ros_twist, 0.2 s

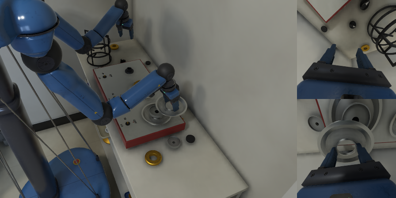R 586 -171 157, 25 4 -97, -14 99 0, 62. L 578 449 209, 17 18 -97, -71 70 0, 65. Base. Camera 102 -919 1007, 31 66 -68, 92 -40 4

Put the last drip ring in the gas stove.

right_twist: {linear: {x: -0.035, y: 0.241, z: 0.025}, angular: {x: -0.02, y: -0.01, z: 0.23}}
right_gripper: {position: 0.052}
left_twist: {linear: {x: 0.000, y: 0.000, z: 0.000}, angular: {x: 0.00, y: 0.00, z: 0.00}}
left_gripper: {position: 0.065}
cmd_vel: {linear: {x: 0.000, y: 0.000}, angular: {z: 0.00}}
